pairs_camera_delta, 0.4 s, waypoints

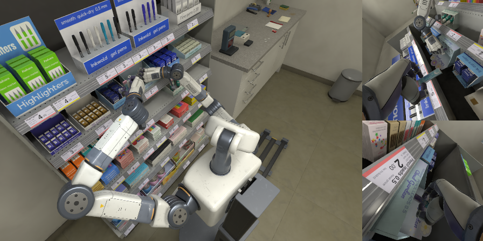R -235 -266 1155, -76 -40 51, -64 57 -51, 7, tips 18 31 107, 18 61 108, 6 44 66, -10 42 59, -22 41 53. L -238 -152 881, -76 -37 53, -63 60 -49, 7, tips 18 -31 107, 18 -61 108, 6 -45 62, -10 -43 56, -22 -42 51. Base. Camera 1965, -3 -66 -75

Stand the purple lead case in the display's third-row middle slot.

R: position x=+0 y=+4 z=+4 rotation rx=+0.2 ry=+0.2 rz=+0.0 grip=-4 thumb thumb_x=+0 thumb_y=+1 thumb_z=-1 index index_x=+1 index_y=-4 index_z=-1 middle middle_x=+0 middle_y=+0 middle_z=-1 ring ring_x=+0 ring_y=+0 ring_z=+0 little little_x=+1 little_y=+0 little_z=-1 | L: position x=+0 y=+0 z=+0 grip=-7 thumb thumb_x=-1 thumb_y=-4 thumb_z=-2 index index_x=+2 index_y=+6 index_z=-3 middle middle_x=+0 middle_y=+0 middle_z=+0 ring ring_x=+0 ring_y=+0 ring_z=+0 little little_x=+0 little_y=+0 little_z=+0 | base forward=+0 left=+0 turn_left=+0.0
